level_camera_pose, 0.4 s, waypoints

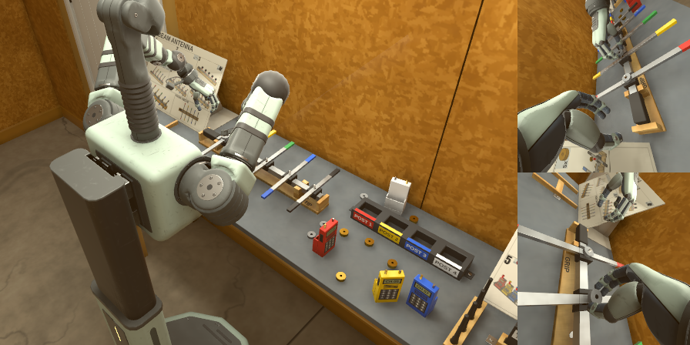R -62 937 1256, -1 100 3, -12 -3 99, 20, tips 12 21 104, 20 54 105, 5 53 105, -8 34 54. L -209 901 1423, 0 100 0, -98 0 22, 35, tips 13 -16 104, 20 -63 105, 6 -64 106, -8 -34 56. Base. Camera 1031, -1 65 76, 100 2 0
R484734564499600503488497599020t500500500i500500500m500500500r500500500 L448725606500600500402500522035t500500500i500500500m500500500r500500500 B500500500

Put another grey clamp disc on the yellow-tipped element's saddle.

R485737564499600503488497599019t500502500m500499500 Lt500499500
